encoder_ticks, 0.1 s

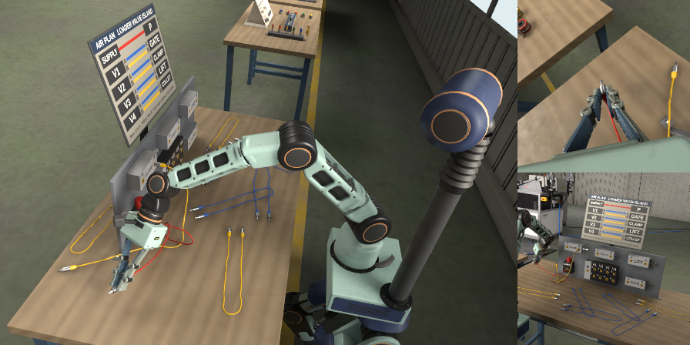R joints -21 40 -13 84 53 45 -85, 658 269 80, 27 51 -82, 89 -46 1, 12. Torso joints 297. Base. Camera 290 886 955, 6 -81 -59, -98 -15 11
1804,2500,1898,3002,2651,2560,1082,12,297,0,0,2048

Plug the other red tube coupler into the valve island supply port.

1766,2375,1865,3138,2635,2511,1144,0,298,0,0,2048
